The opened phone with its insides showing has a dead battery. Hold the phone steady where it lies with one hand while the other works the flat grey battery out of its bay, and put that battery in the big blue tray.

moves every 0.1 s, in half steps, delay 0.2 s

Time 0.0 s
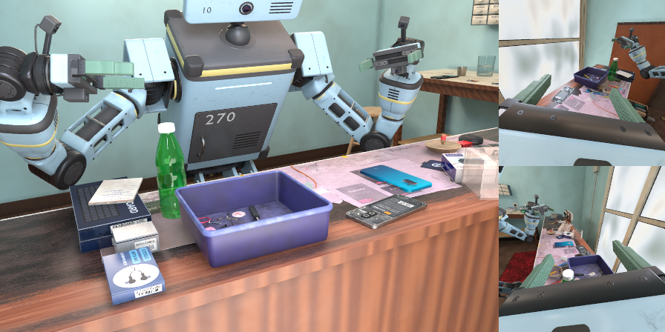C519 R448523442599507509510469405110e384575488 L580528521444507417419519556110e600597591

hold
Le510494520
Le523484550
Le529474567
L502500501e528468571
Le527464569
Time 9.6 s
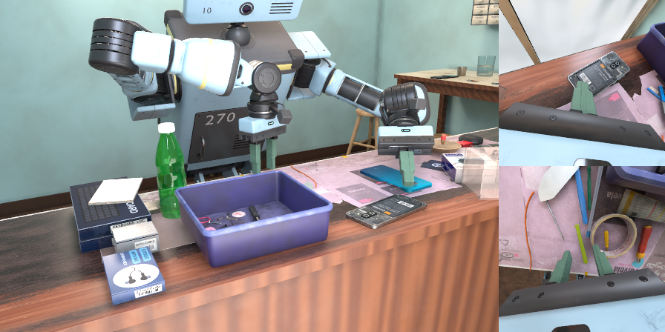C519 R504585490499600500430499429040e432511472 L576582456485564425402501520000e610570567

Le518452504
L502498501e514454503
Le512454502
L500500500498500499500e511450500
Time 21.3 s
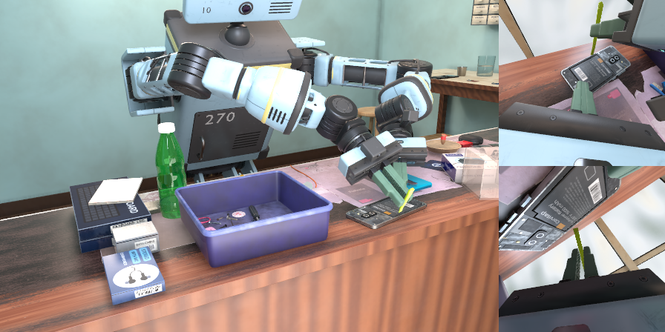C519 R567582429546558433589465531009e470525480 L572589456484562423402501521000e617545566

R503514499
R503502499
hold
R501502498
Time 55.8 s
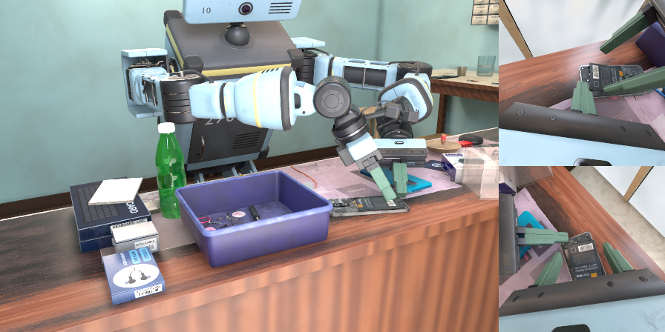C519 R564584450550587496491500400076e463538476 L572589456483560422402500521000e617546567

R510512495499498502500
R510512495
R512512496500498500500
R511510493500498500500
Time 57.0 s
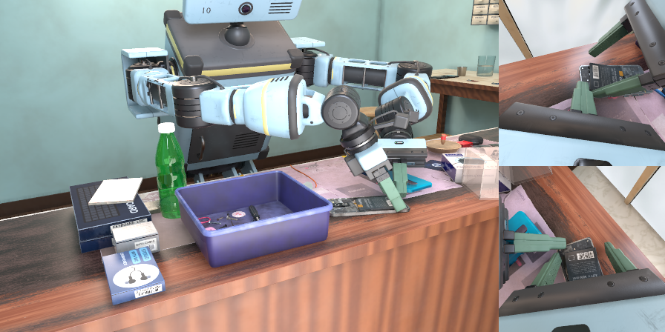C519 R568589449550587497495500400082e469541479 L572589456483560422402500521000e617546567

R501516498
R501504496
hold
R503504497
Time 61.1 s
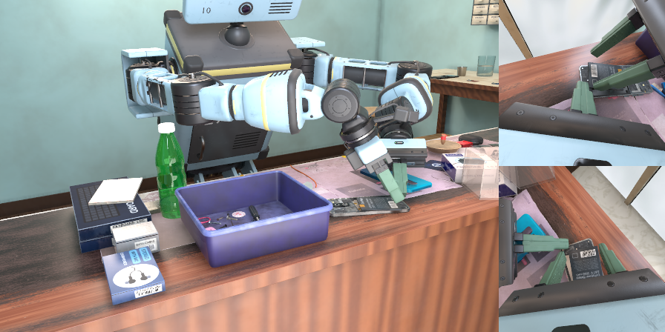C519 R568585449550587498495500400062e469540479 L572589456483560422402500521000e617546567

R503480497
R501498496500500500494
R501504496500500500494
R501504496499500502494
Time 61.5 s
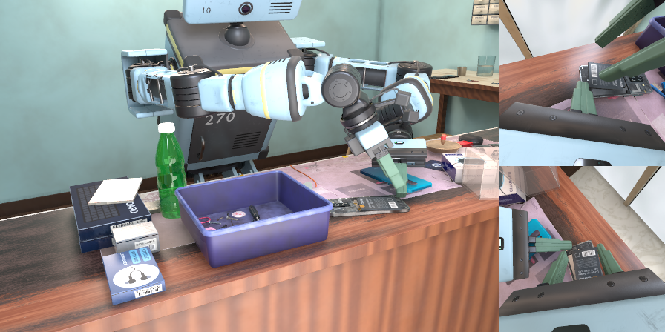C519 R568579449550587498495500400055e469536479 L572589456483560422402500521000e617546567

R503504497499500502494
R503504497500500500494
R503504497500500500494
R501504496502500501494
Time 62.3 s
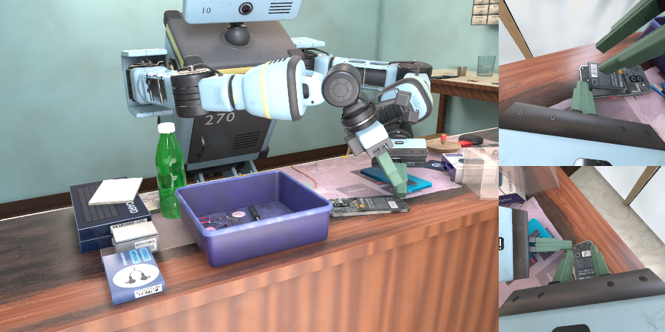C519 R567579449549587498495500400032e469536479 L572589456483560422402500521000e617546567

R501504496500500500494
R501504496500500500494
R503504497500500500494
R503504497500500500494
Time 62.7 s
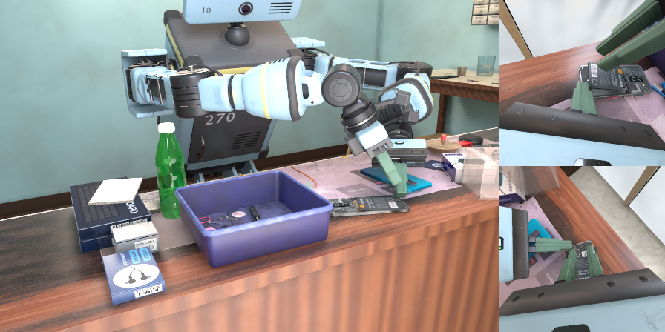C519 R567579449550587497495499400016e469536479 L572589456483560422402500521000e617546567

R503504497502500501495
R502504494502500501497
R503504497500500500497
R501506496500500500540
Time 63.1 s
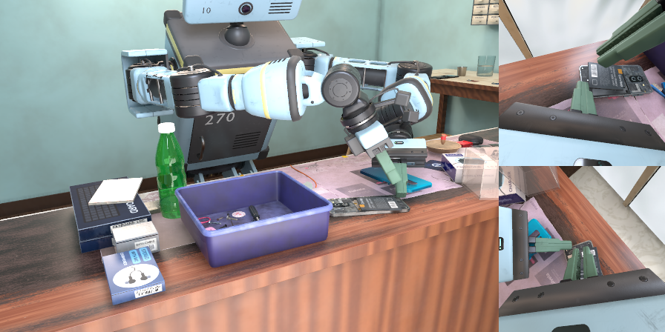C519 R568579449550587497495500400005e469536479 L572589456483560422402500521000e617546567

R497514497501500504540
R492524497502500507540
R492528499502502507540
R491528497502502507539
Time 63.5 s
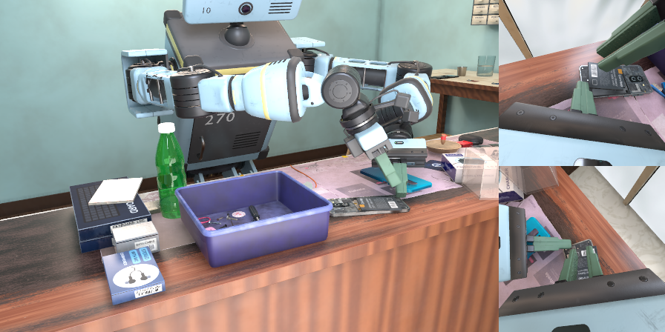C519 R567580449548588497495500400025e469536479 L572589456483560422402500521000e617546567

R491528497501500509500
R492526497499500508500
R496518499501502504500
hold
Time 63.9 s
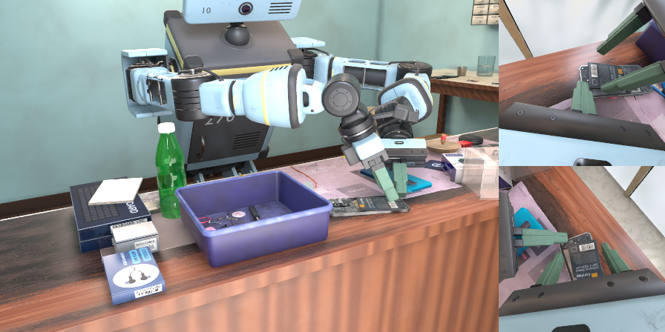C519 R564586450543590497494500400071e469538479 L572589456483560422402500521000e617546567

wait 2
R503506497
R503510497
R501514496
R501514496
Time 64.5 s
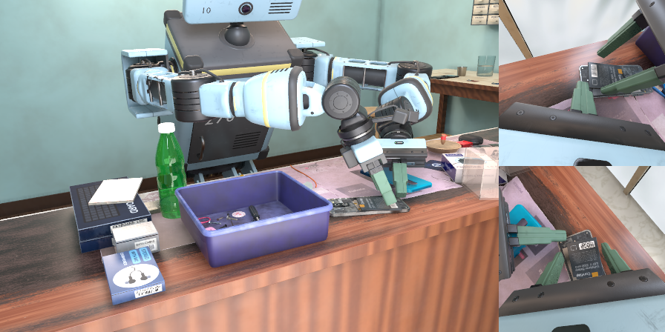C519 R564587450542591497493500400071e469538479 L572589456483560422402500521000e617546567

R501514496
R503514497
R502512494
R501508490
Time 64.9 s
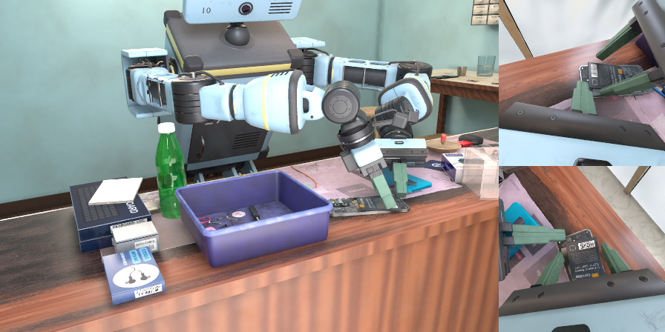C519 R564589450542591497494500400071e469540479 L572589456483560422402500521000e617546567

R503504486
R503502486
R502506488
R501508492
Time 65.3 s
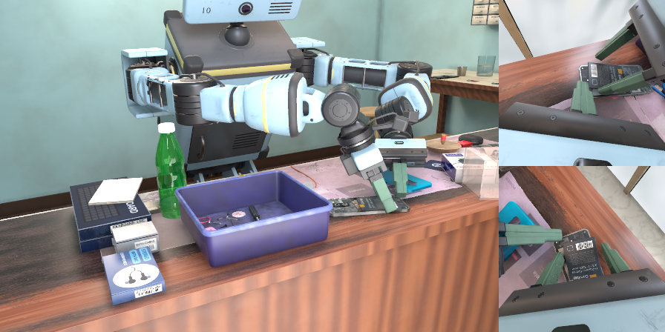C519 R564590448542591497493500400071e470540479 L572589456483560422402500521000e617546567

R502510494
R503510497
R503512497
R501510496
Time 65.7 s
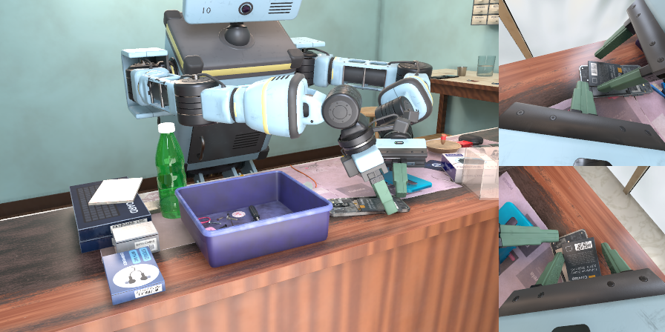C519 R564591447542591497494500400071e470541479 L572589456483560422402500521000e617546567

R501504496
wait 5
R503504497500500500494
R503504499
hold
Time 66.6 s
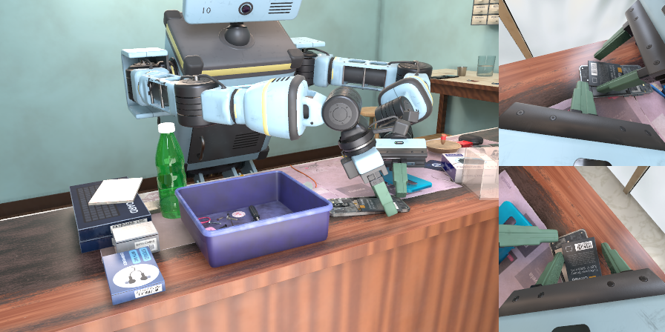C519 R564591447542591497493500400071e470541479 L572589456483560422402500521000e617546567

hold
hold
R501502496500500500494
R503500497
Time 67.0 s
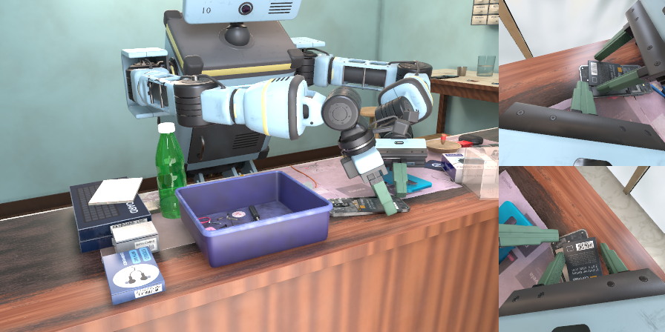C519 R564591448542590497493500400066e470541479 L572589456483560422402500521000e617546567

R503496497500500500494
R503492499
R501488496502500501494
R501484496
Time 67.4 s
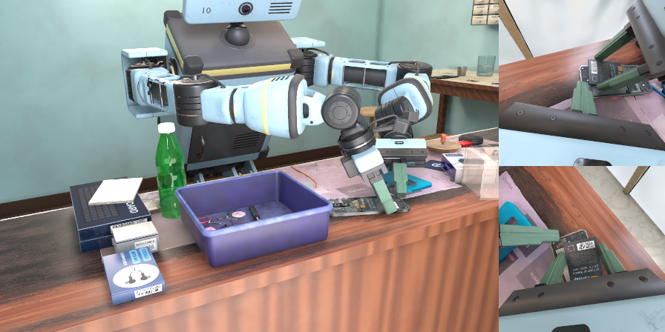C519 R564591448543590497494500400062e470541479 L572589456483560422402500521000e617546567

R503482497
R503478497
R503476497
R501476496
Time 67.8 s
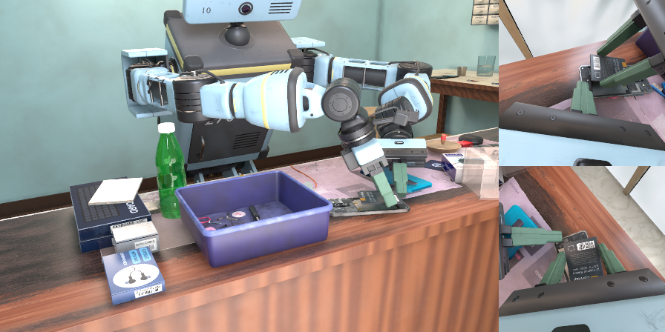C519 R564587448542591497494500400061e470538479 L572589456483560422402500521000e617546567

R501478496
R501488496
R503498497
hold
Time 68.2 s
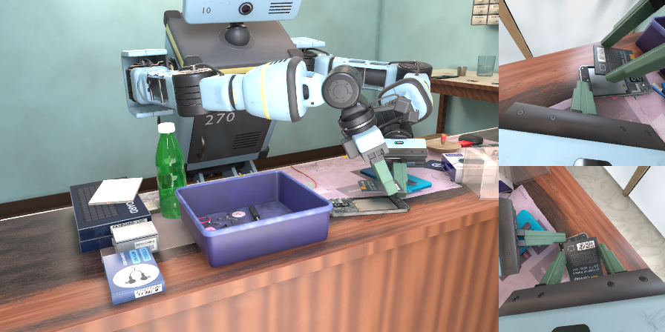C519 R564581448542590497494500400061e470535479 L572589456483560422402500521000e617546567

hold
hold
Re500486500
R501504496e500476500
Re499472502
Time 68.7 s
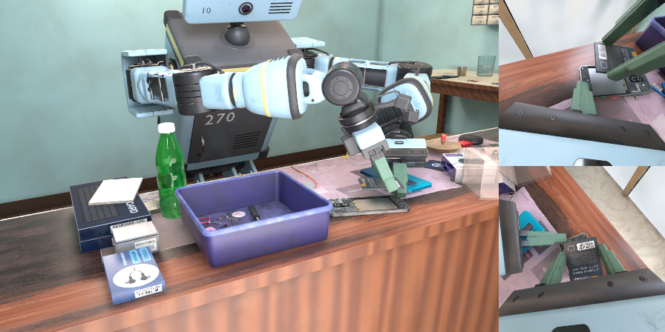C519 R564580448542590497494500400061e470535479 L572589456483560422402500521000e617546567

Re501476503
R501504496e503476503
Re501482503
hold
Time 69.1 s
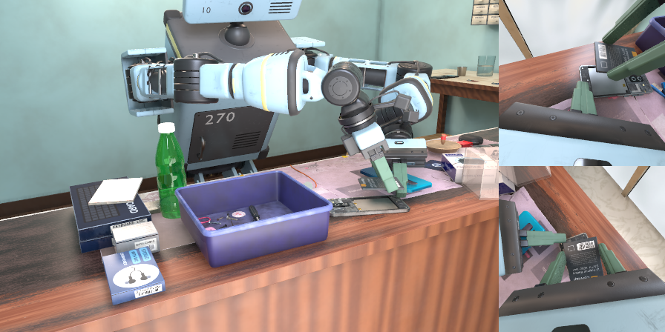C519 R564580448543590497494500400061e470529480 L572589456483560422402500521000e617546567

hold
hold
hold
R494480494501504503500
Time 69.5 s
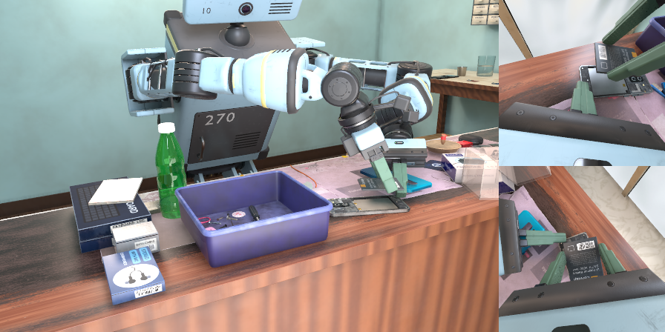C519 R564580448543590497494500400061e470527480 L572589456483560422402500521000e617546567

R482460490501510503500 L502550505
R469458485504528508500 L502542505
R458468481509546511500 L502532505
R448474478511554512500 L503520503
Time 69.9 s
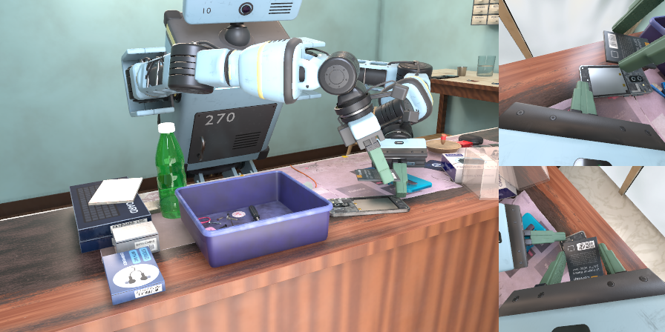C519 R561574447541591495487500401061e468524480 L572589456483560422402500521000e617546567

R438478476509554511500 L501506503
R428480475505554510500 L498498499511498500500
R424484476503556510500 L493492495513494498540
R417488476501558509500 L483488488515490499540
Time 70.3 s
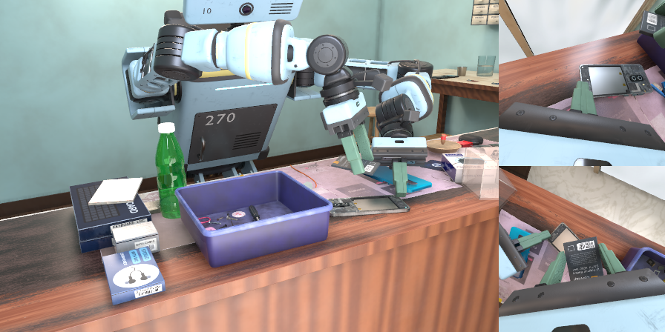C519 R548568442529595487449504414061e462515479 L572589457484564425402500520000e617545566

R416492473500558506500 L474492483520488498540
R416494473499556504500 L471496479522486499540e465474441
R416498473499556504500 L467500478523486500540
R420498474497556503500e457486496 L467502478522484497540
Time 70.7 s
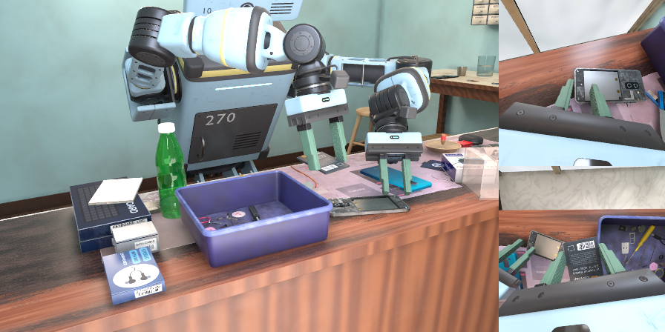C519 R533565437517596478420500440061e451507477 L569587454489572431401498514032e613542559

R424500476493556502500e460494493 L467504478522484497526
R428504477491556501500e461502491 L471506481522484499500
R433504479489556500500e467504493 L476506485520486498500
R443506482487556500500e477510492 L484508490516488497500
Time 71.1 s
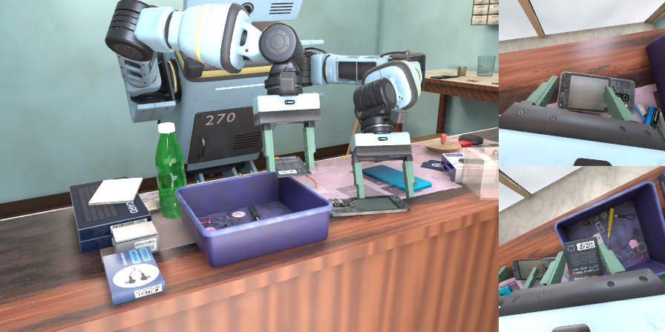C519 R515565431504595470402497478061e441503476 L562587450497583444400498502087e604537546

R452506485486554497500e483508494 L491508495509492499500
R465508490488540498500
R477506492492524499500 L498502499
R489504496
